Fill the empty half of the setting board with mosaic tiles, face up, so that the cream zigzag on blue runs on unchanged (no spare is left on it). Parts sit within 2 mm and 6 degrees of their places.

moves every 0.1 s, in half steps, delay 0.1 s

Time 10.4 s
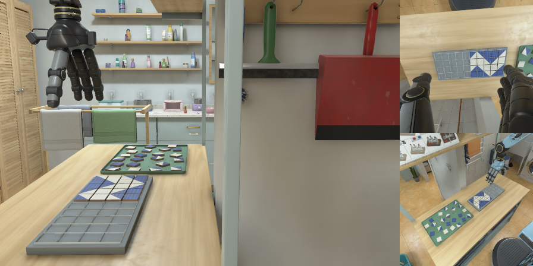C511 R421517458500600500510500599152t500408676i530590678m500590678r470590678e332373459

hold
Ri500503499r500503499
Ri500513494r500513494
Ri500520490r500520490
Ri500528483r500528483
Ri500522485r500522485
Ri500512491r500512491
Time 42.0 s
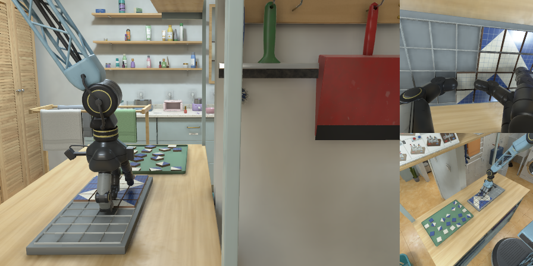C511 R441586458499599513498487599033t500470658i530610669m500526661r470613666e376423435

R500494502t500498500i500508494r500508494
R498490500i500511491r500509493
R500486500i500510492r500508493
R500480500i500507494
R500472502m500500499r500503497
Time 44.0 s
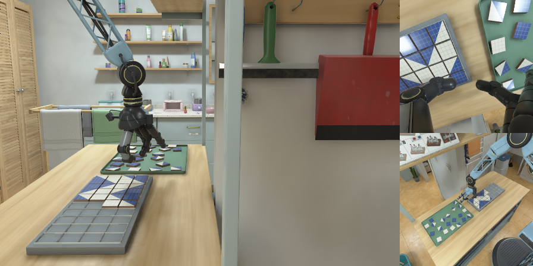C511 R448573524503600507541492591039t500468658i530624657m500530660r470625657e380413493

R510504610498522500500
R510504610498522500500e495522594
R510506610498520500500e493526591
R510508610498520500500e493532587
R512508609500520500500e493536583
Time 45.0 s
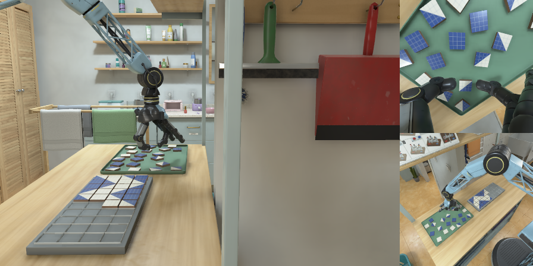C511 R454578578502600503571496571039t500468658i530624657m500530660r470625657e379430533

R505518550500506498500
R504518534
R501518520
R500518506
R500516502
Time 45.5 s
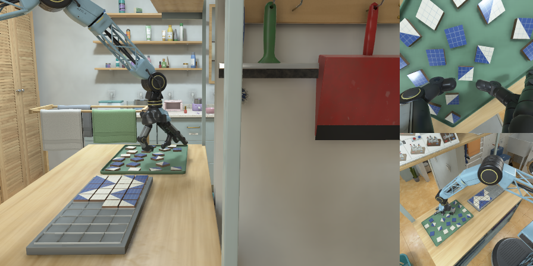C511 R455583590503600502574497567039t500468658i530624657m500530660r470625657e379439542

R500510500
R500506500
hold
R500502500
hold
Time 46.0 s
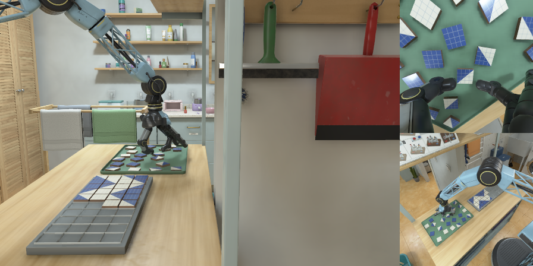C511 R455585590503600502574496567039t500468658i530624657m500530660r470625657e379440542

hold
hold
R498512498
R496524498
R498528498500500502500
R500520498
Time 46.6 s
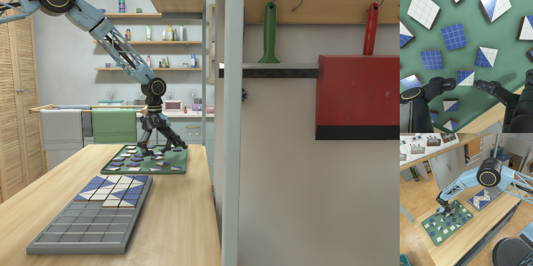C511 R455589590503600502574496567039t500468658i530624657m500530660r470625657e380443542

R500510498
R498504500
hold
hold
hold
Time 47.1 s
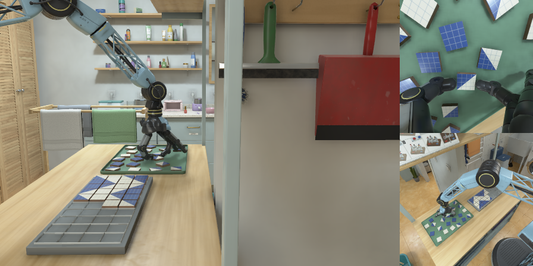C511 R455591590503600502574497567038t500468658i530624657m500530660r470625657e380444542

Rt500502500m500499500
Rt500506500m500495500
hold
Rm500495500
Rt500499500m500499500
Rt500500499i500497503m500496499r500497503
Ri500493506m500496498r500493506
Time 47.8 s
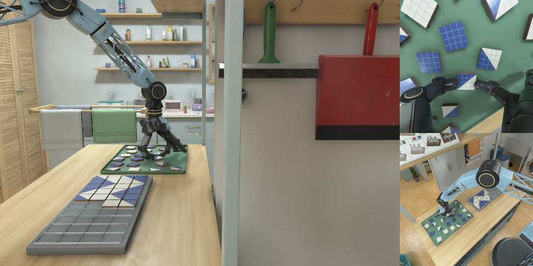C511 R455591590503600502574497567032t500471658i530624657m500526660r470625657e380444542

R500498500t500502499i500493506m500496498r500493506
R500494500i500492506r500493506
R500490500t500503499i500492506m500496499r500493505
R500484498i500492506r500495504
R500478498i500493505
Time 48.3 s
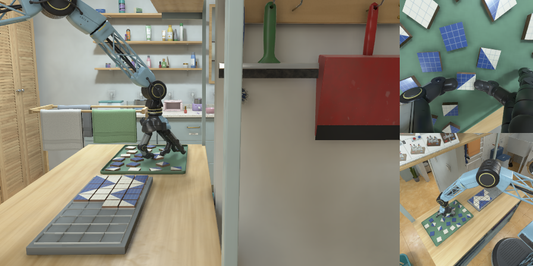C511 R455589590503600502574497567032t500471658i530612667m500526660r470614666e380443542

R500472496r500497502
R497468484500496500500i500498501r500499500
R494464468500492500500
R491464442502490500500i500498501r500498501
R485470421502488500500r500495503
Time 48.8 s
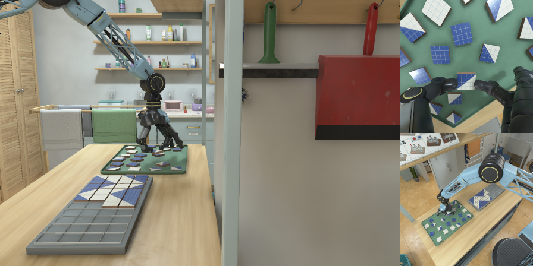C511 R453581584503600503571496570032t500471658i530608670m500526660r470612667e379433537

R484476403502484498500
R482480395502482498500i500498501r500495503
R480484391502480500500
R480486389500478500500
R480490389500478500500
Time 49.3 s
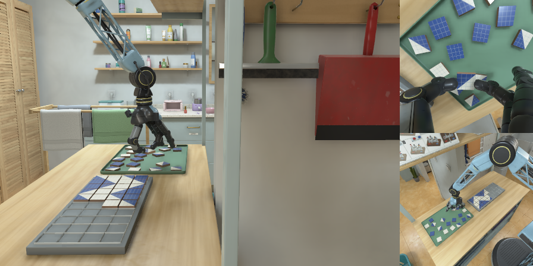C511 R449576560504600505559493580032t500471658i530605671m500526660r470606671e379421521

R480490389502478500500
R481492387502478500500
R481494387502478502500
R480496389502478502500
R482498389502478500500
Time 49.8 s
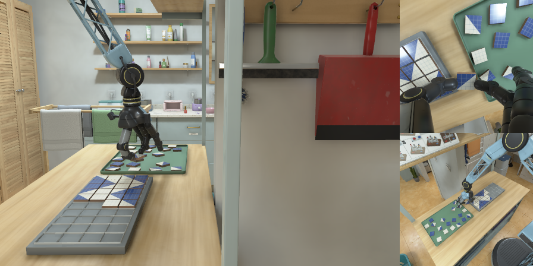C511 R443574528503600508539491591032t500471658i530605671m500526660r470605671e379411493

R482498389502478500500
R480498389502478500500
R479500387502478500500
R479502387504478500500
R481504387504480502500
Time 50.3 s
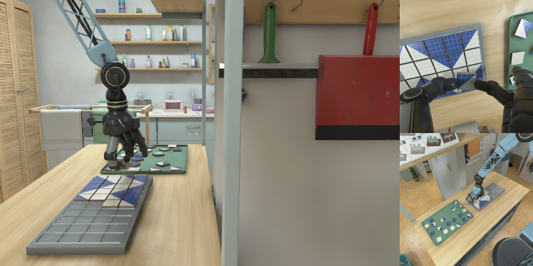C511 R438574499503599511519489597032t500471658i530605671m500526660r470605671e376409467

R482506389502480502500
R480508391502480500500
R480510391502482500500
R482512399502484500500
R485514413502488502500
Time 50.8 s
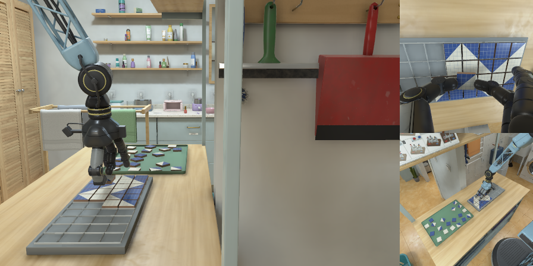C511 R433576472501599513503487599032t500471658i530605671m500526660r470605671e372410446

R488514435502492502500
R491516448500494500500
R494518466
R497518480
R497516490
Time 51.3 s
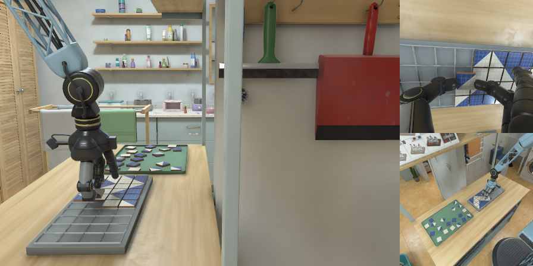C511 R431581458499599514497486599032t500471658i530605671m500526660r470605671e369415432

R498516496
R500512500
R500508500
R500502500
hold
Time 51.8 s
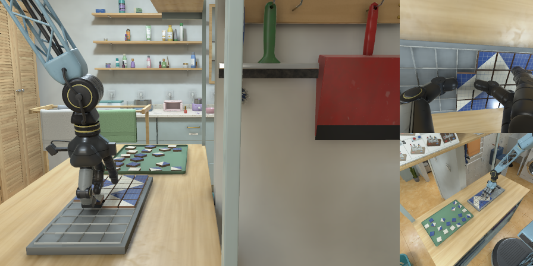C511 R431583457499599514497486599032t500471658i530605671m500526660r470605671e370417432

R500500500
hold
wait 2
R498506502
R498512502500502500500t500502499i500501499r500501499
R498514502i500502499r500502499
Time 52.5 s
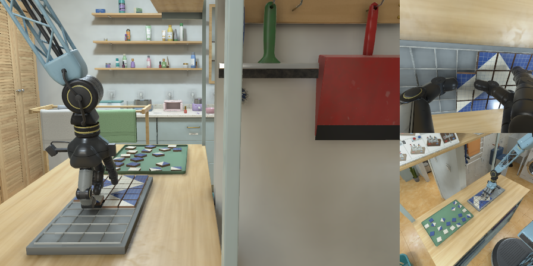C511 R430585458499599514498486599032t500471658i530605671m500526660r470605671e371418432

R500510502
Ri500503499r500502499
R500502500i500502499r500502499
hold
Ri500501499m500497498
R500500500r500501499
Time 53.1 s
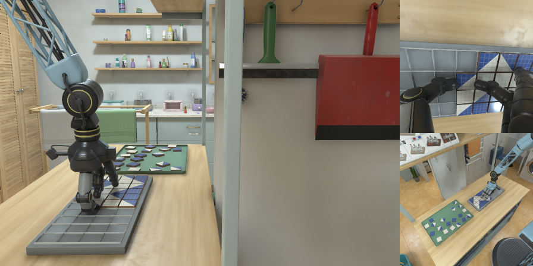C511 R430586458500599514498486599032t500471658i530609669m500526660r470609669e372419432

hold
Rm500498499
Rt500501500m500499500
R500500500498500500500t500499500i500499500m500500501r500500501
Rm500501500
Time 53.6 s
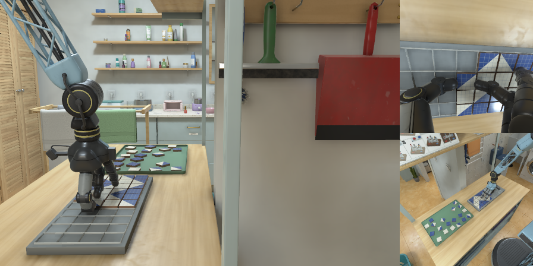C511 R430586458500599514498486599032t500471658i530610668m500526660r470610668e372419432

R500498502498500500500t500498500r500499501
R500496500t500497500i500506496m500504500r500504497
R500494500t500498500i500509494r500506496
R500490500i500510493r500508494
R500486500i500509493m500501500r500512490e497486510
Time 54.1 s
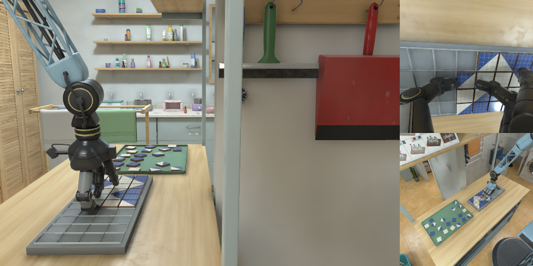C511 R430586458500599512498488599037t500468658i530615665m500529660r470613667e372418434

R498478500i500508494r500507494e493482510
R500472504r500507493e488478507
R499466516498502500500r500504496e489474515
R500466536498504500500e494470530
R504470562498506500500e501472550
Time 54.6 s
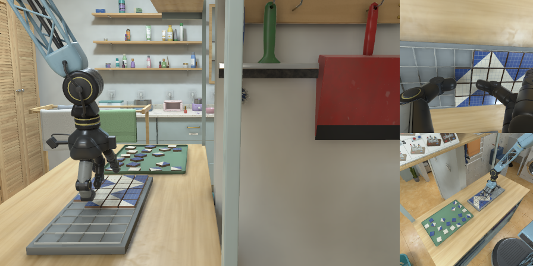C511 R430578461500599512500488599038t500468658i530624657m500530660r470624657e369412438

R503476582498508500500i500500499e508476564
R503482596498510500500e512478577
R504486606498512500500i500501499r500501500
R504490610498512500500
R504494608498512500500i500503497
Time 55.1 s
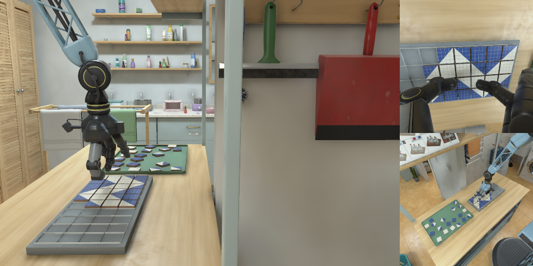C511 R432573486501600510509490599038t500468658i530622660m500530660r470625656e373406458

R502496608498514500500i500504496
R502498610498514500500
R504500610498514500500i500503497
R504502608498512500500
R504502608496512500500
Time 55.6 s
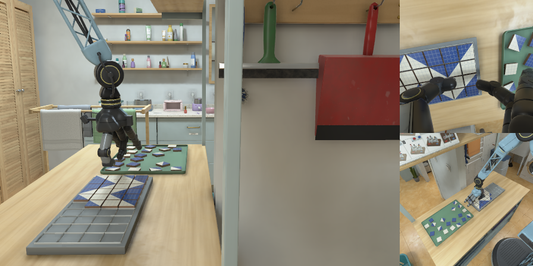C511 R433573512502600508521492597038t500468658i530621661m500530660r470625657e375406477

R502504610496514500500i500503497
R504506610498514500500
R504510608498512500500i500503497
R504512606498512500500i500503497
R502514606498510500500i500503497
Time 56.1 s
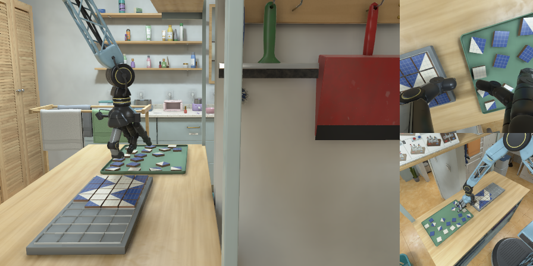C511 R434575543502600505534495594038t500468658i530618663m500530660r470625657e377411506

R502516596498510500500i500507494
R503518582500508500500
R502520564500506500500
R503520548
R502520532
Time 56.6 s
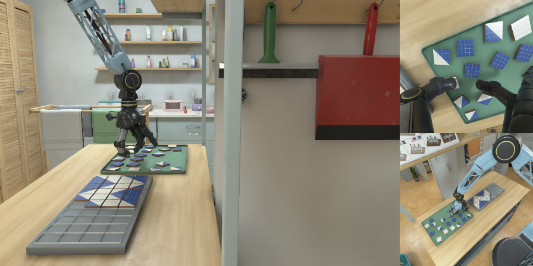C511 R434580563501600503540497592038t500468658i530625657m500530660r470625657e377418521

R501518518
R500516506
R500516502
R500512500500502500500
R500506500
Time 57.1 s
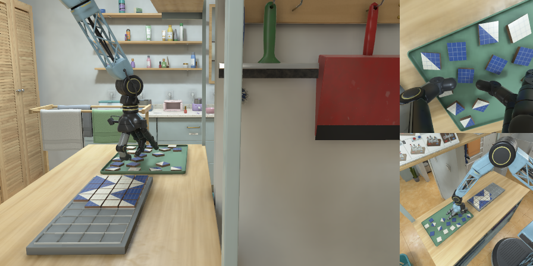C511 R435585566501600503540496592038t500468658i530625657m500530660r470625657e378422524

R498502500
hold
hold
R500500500
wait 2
R500514498
R500526498
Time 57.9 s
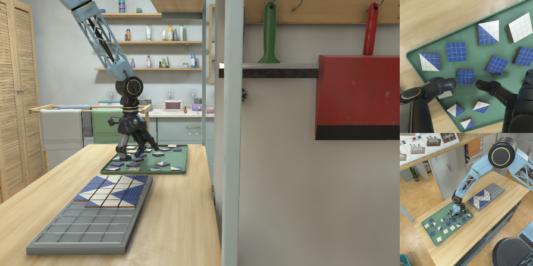C511 R434585566501600503540496591038t500468658i530625657m500530660r470625657e378422524

R500526498
R500518500
R500510500
hold
R500502500
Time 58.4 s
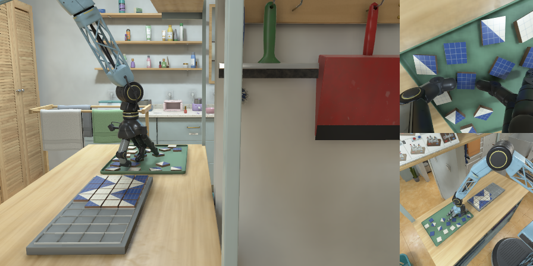C511 R435591566501600503540497591038t500468658i530625657m500530660r470625657e380426525

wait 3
Rt500504500m500496500
Rt500506500m500495500
Rt500505500m500495500
Rt500504500m500495500
Rt500500499i500499501m500497499r500499501
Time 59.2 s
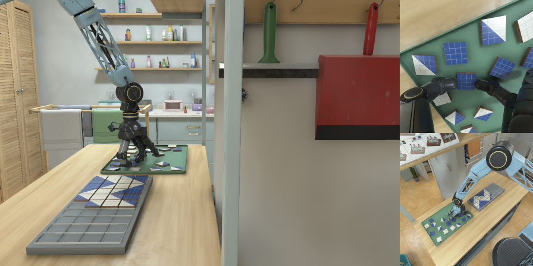C511 R435591566501600503540496591032t500471658i530625657m500527660r470625657e380426525

Ri500495504m500496498r500495504
R500500500t500501498i500493506r500493506
R500496500t500503499i500493506m500495498r500493506
R500492500i500492506r500492506
R500488500
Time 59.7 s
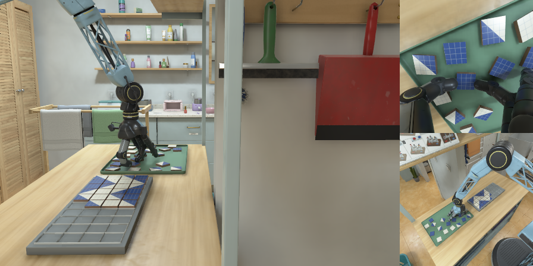C511 R435590566501600503540496591032t500471658i530617664m500526660r470617664e380425525

R500482498i500497502
R500474498i500496503r500495503
R498468492500502500500i500495503r500495503
R497464478500508500500i500496503r500495503
R493464456502514500500r500496503
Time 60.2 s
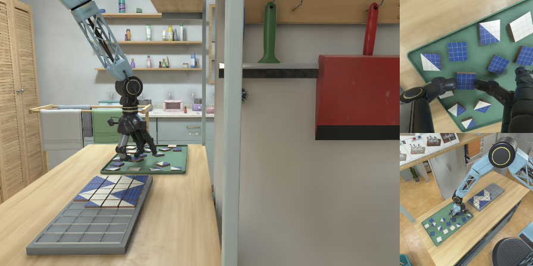C511 R434583564502600503543496590031t500471658i530609669m500526660r470608669e378420523

R492466434502518500500i500498501r500497502
R489472412502524498500i500500499
R486478401502528498500
R486482393502532500500i500498501e487460451
R486484389502534500500
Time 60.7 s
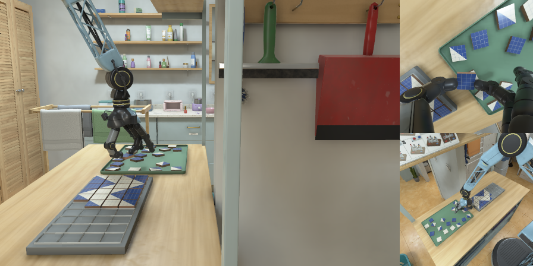C511 R431576541504600505562493578031t500471658i530608669m500526660r470605671e374409511

R486488391502534500500
R486490389502534498500
R484494389502536498500
R484496389502536498500
R484498391500536500500
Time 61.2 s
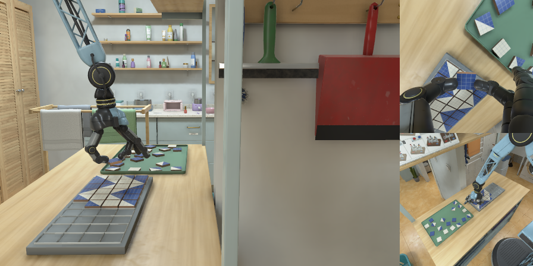C511 R427574512508600505583490554031t500471658i530605671m500526660r470605671e372402495

R486498389500536498500
R486500391500536498500
R484502391500534498500
R486506389500532498500
R486508389500532496500
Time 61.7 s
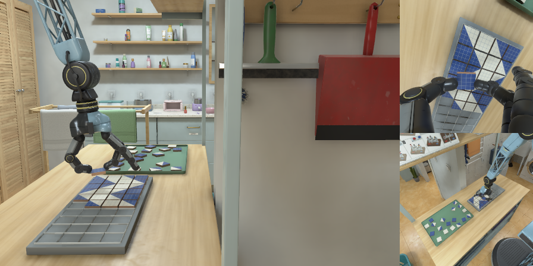C511 R423574483511599503596489525031t500471658i530605671m500526660r470605671e370399480

R486510397500530496500
R485512409500524498500
R490516424500520498500
R493518440500514500500
R494520458500508500500
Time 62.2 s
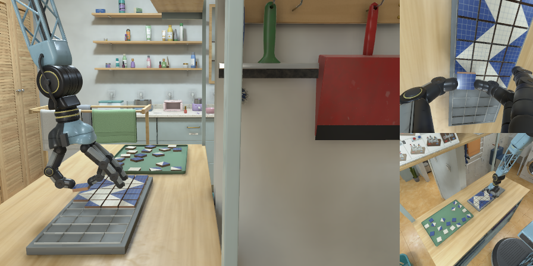C511 R420578461513599501599487504031t500471658i530605671m500526660r470605671e370401465

R497520474
R499518486
R500516494
R498512498
R498508500
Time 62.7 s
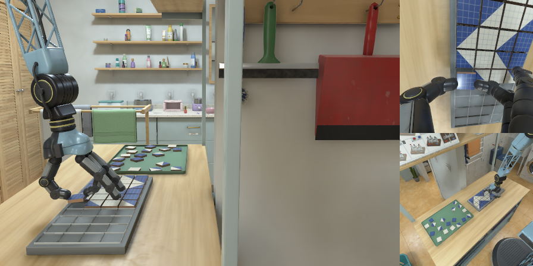C511 R420583457513599500599487503031t500471658i530605671m500526660r470605671e373405462

R500504500
hold
R500502500
hold
hold
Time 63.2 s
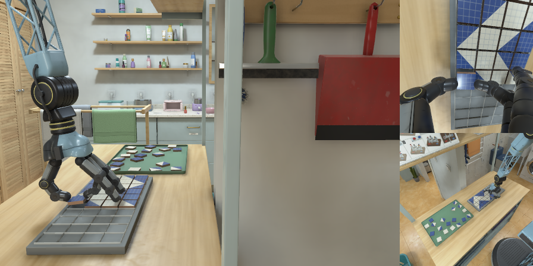C511 R420584457514599500599486503031t500471658i530605671m500526660r470605671e373405462

hold
R498506502500502500500
R496512504500504498500i500501499m500496499r500501499
R496514504i500502499r500502499
R496510502500502500500m500497499r500502498
Ri500502499r500502498
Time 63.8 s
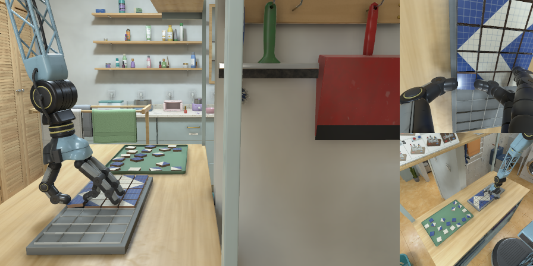C511 R419586458514599500599486501031t500471658i530607670m500526661r470607670e374407462

R500502500t500502499i500502499r500502499
hold
Rr500502499
Ri500501499
hold
Rt500501499m500497499
Rm500499500
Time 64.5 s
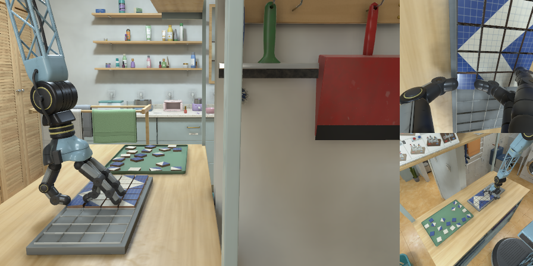C511 R419586458514599500599486501031t500471658i530610668m500526661r470610668e375407462

R500500500500500502500t500499500i500500501m500501500
hold
R500500500500500502500t500498500i500499501m500502500
R500498500500500502500t500497500i500503497m500504500r500505497
R500494500i500510492r500510493
